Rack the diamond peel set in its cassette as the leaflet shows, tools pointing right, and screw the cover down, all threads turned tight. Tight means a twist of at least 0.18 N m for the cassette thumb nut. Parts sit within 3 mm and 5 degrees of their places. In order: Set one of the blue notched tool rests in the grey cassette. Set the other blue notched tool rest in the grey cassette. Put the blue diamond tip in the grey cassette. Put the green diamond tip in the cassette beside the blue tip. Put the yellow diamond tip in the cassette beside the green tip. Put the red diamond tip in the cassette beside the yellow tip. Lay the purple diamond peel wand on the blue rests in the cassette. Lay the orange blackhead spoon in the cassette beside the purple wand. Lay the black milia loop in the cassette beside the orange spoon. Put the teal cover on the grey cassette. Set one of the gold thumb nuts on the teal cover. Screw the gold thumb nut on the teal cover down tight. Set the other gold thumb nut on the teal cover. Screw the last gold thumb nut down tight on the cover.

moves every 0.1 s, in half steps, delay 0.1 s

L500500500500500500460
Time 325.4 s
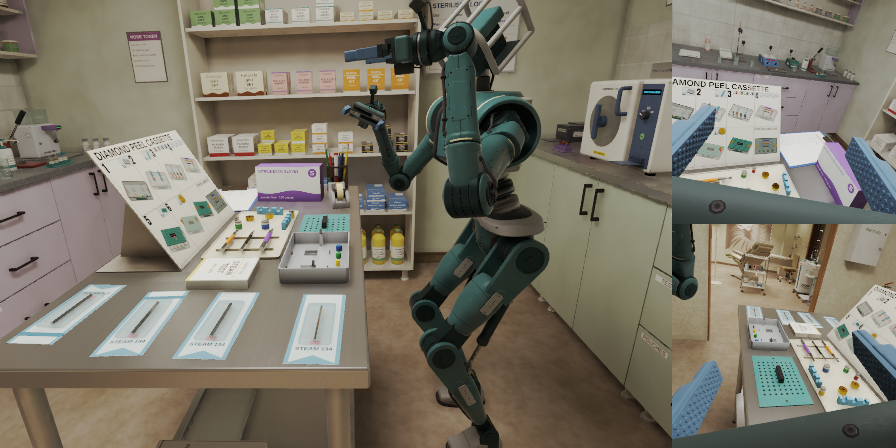C519 R517525585471506404412460524110e561589650 L510485485409507542542500591110e562552439

L493512502498502499460
L481534508500506497460
L466560514496516492460
L455582518491528485460
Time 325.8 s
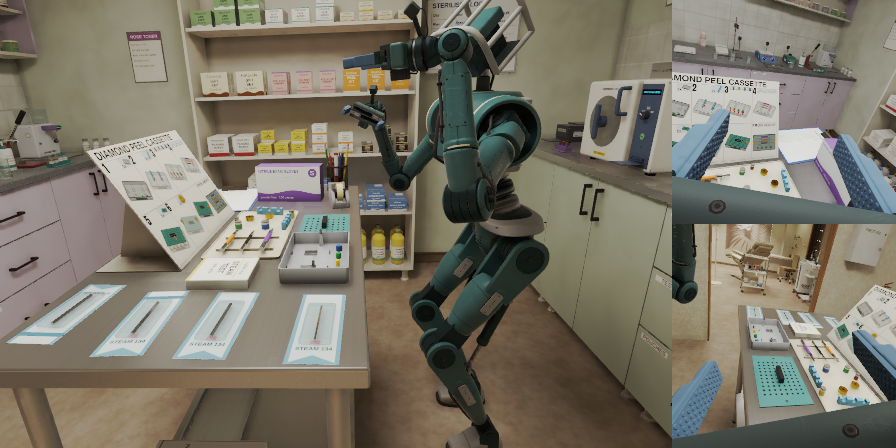C519 R517525585471506404412460524110e561589650 L506492486412510546547500588079e563558441

L448594520487536481460e496548527
L447598521485540480460
L446598523484540482467
L446596523483540483500
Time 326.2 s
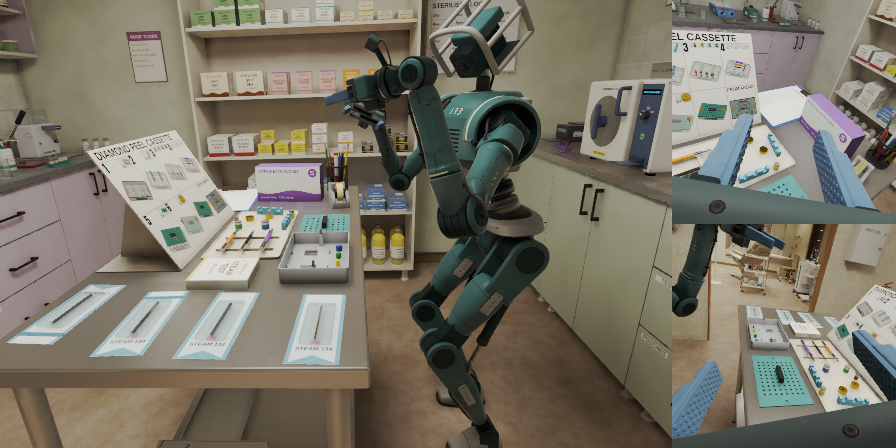C519 R517525585471506404412460524110e561589650 L494512491431527567570500572043e562566446

L447596521481540485500e475508524
L445596520480540486500e467500528
L447596521479538488500e465494528
L447596521479538488500
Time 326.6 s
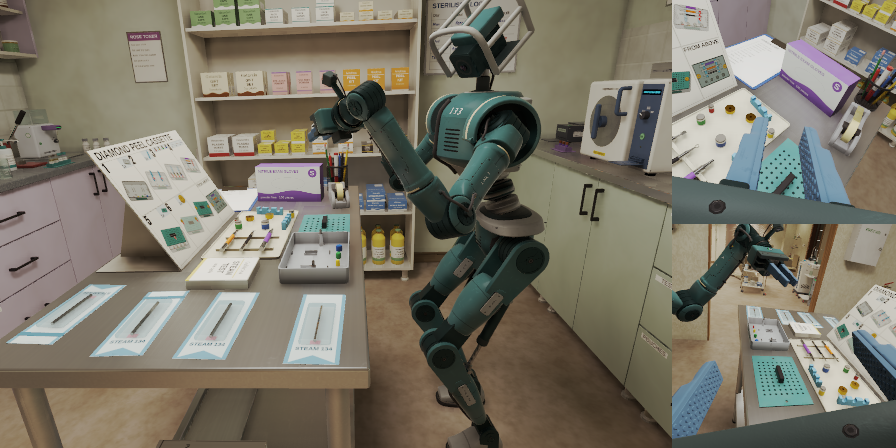C519 R517525585471506404412459524110e561589650 L483534495457543579588500547028e555567452

L447594521479538491500
L447594521477538494500
L448594522475536495500
L448594522477536497500
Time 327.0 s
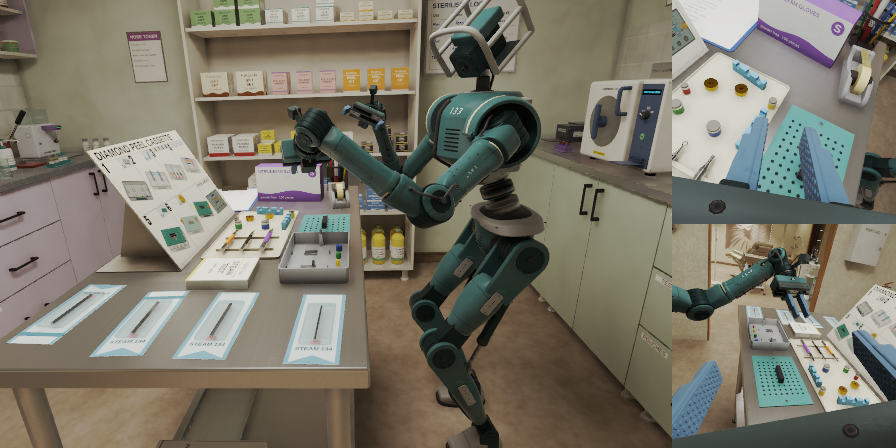C519 R517525585471506404412460524110e561589650 L472554500484558580598500520028e545561460

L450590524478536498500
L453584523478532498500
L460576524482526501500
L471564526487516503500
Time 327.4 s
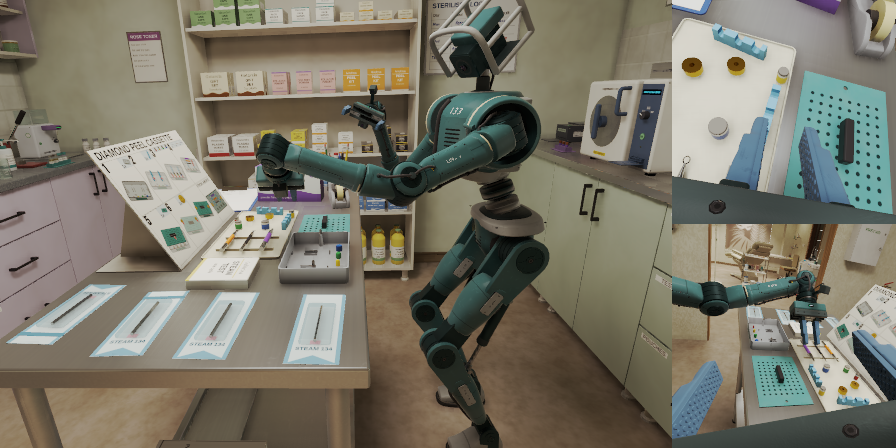C519 R517525585471506404412460524110e561589650 L462573506504569573600500495028e533550472

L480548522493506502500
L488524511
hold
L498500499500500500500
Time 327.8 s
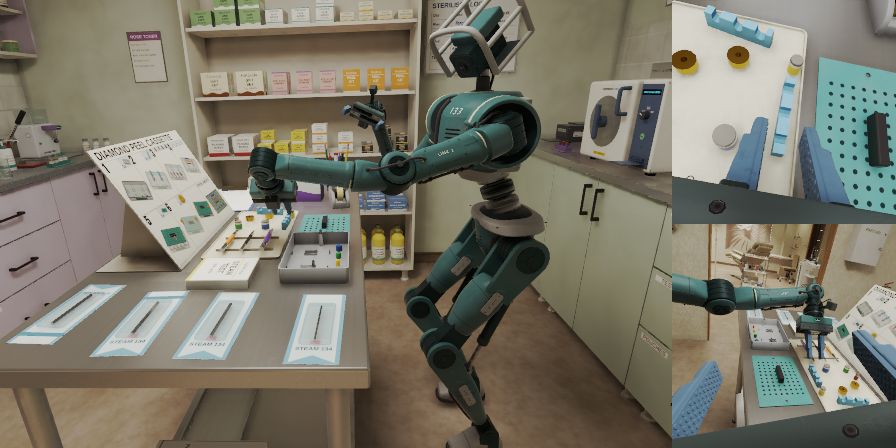C519 R517525585471506404412460524110e561589650 L460579509505571570600500492028e531548477

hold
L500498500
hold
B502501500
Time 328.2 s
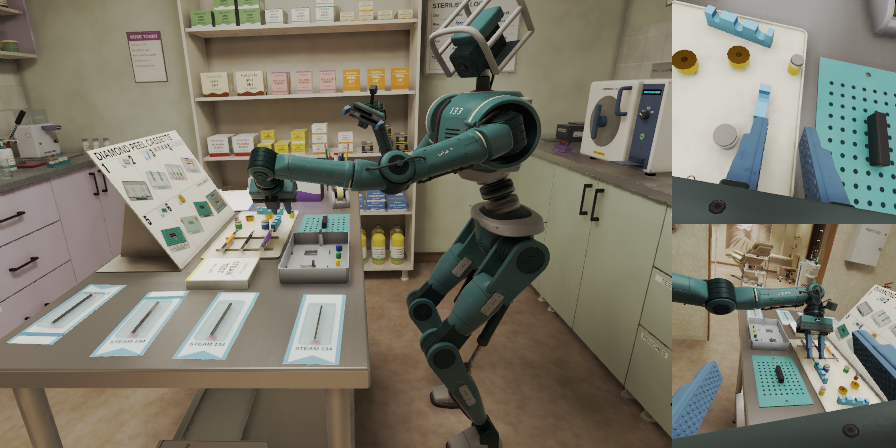C519 R517525585471506404412460524110e561589650 L459579508506571570600500492028e531548477

B510505500
B521511500
B527514500
B522512500
